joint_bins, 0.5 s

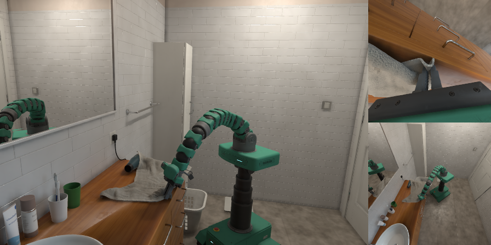R joints 6 23 -18 9 -5 17 37, 795 196 197, 40 -8 -91, 9 100 -5, 8. Torso joints 271. Camera 1345 1153 799, -55 -81 -20, -83 55 3

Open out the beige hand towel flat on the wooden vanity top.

128 127 127 128 133 126 121 19 128
